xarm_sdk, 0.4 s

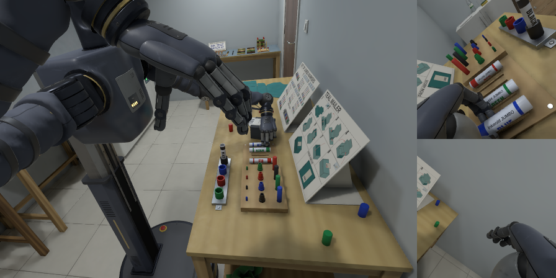R 410 -380 519, 0 0 -100, 100 0 0, 96, tips 15 -12 123, 21 106 124, 4 106 125, -13 107 122, -28 104 102. L 559 301 24, 0 -14 -99, 3 99 -14, 20, tips 15 -28 124, 23 -63 125, 6 -63 125, -10 -40 66, -21 -39 60. Base. Camera 475 -653 657, -17 84 -52, 98 12 -13
right.set_servo_cartesian([409.7, -379.7, 519.0, -180.0, 0.0, 90.0])
right.set_gripper_position(850)
right.move_thumb(15.0, -12.0, 123.1)
right.move_index(21.1, 105.6, 124.2)
right.move_middle(4.0, 106.3, 125.3)
right.move_ring(-12.5, 106.7, 121.6)
right.move_little(-28.1, 104.4, 102.2)
left.set_servo_cartesian([559.2, 301.1, 23.5, -172.0, 0.0, 178.4])
left.set_gripper_position(178)
left.move_thumb(15.0, -27.9, 124.0)
left.move_index(23.5, -63.1, 125.2)
left.move_middle(6.4, -62.9, 125.5)
left.move_ring(-9.9, -40.0, 65.9)
left.move_little(-21.5, -39.4, 59.5)
base.move(0.0, 0.0, 0.0)

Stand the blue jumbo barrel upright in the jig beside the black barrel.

right.set_servo_cartesian([410.0, -380.1, 518.8, -180.0, 0.0, 90.0])
left.set_servo_cartesian([558.8, 300.7, 24.9, -174.8, 0.0, 178.4])
left.set_gripper_position(216)
left.move_thumb(14.9, -26.1, 124.0)
left.move_index(23.7, -64.3, 125.6)
left.move_middle(6.4, -64.1, 125.7)
left.move_ring(-9.8, -40.1, 66.1)
left.move_little(-21.3, -39.5, 59.6)
base.move(-0.1, 0.0, 0.0)
